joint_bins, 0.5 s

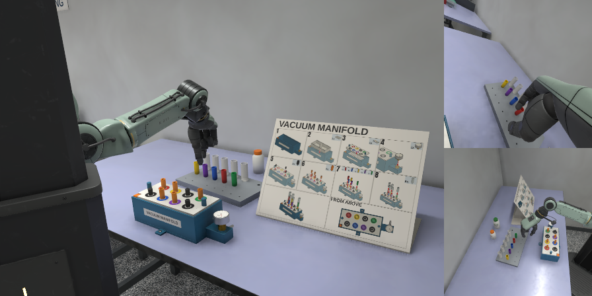R joints 68 10 94 24 -71 -37, 374 -473 151, 5 -3 -100, 84 -53 6, 17, tips 19 31 148, 20 82 151, 8 52 89, -13 48 80. Torso joints 806. Base. Camera -722 -107 545, 88 -35 -31, -39 -92 -6

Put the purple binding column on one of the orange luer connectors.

99 168 61 116 163 146 40 128 128 128 128 128 128 128 128 128 128 128 128 128 128 128 128
